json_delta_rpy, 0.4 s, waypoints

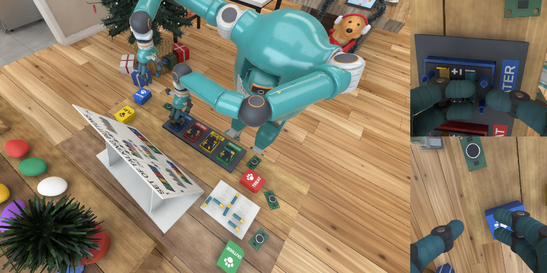R 388 -380 132, 0 0 -100, 100 -1 0, 32, tips 0 -25 145, 12 24 147, -12 25 147. L 404 -174 32, 8 -1 -100, -99 -15 -8, 10, tips 0 16 130, 12 -12 127, -12 -11 126. Base. Camera 757 289 711, -43 -39 -82, -70 71 4

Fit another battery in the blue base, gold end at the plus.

{"right": {"position": {"x": 1.3, "y": -0.9, "z": 0.4}, "rotation": {"roll": 0.1, "pitch": 0.0, "yaw": 0.0}, "grip": 0.26, "thumb": {"thumb_x": 0.0, "thumb_y": -0.3, "thumb_z": 0.1}, "index": {"index_x": 0.0, "index_y": 0.1, "index_z": 0.1}, "middle": {"middle_x": 0.0, "middle_y": -0.1, "middle_z": 0.1}}, "left": {"position": {"x": -1.1, "y": 1.7, "z": 26.2}, "rotation": {"roll": 0.4, "pitch": 0.9, "yaw": -0.1}, "grip": 0.15, "index": {"index_x": 0.0, "index_y": -8.0, "index_z": 10.0}, "middle": {"middle_x": 0.0, "middle_y": -10.0, "middle_z": 11.0}}, "base": {"forward": 0.1, "left": -0.2, "turn_left": 0.0}}
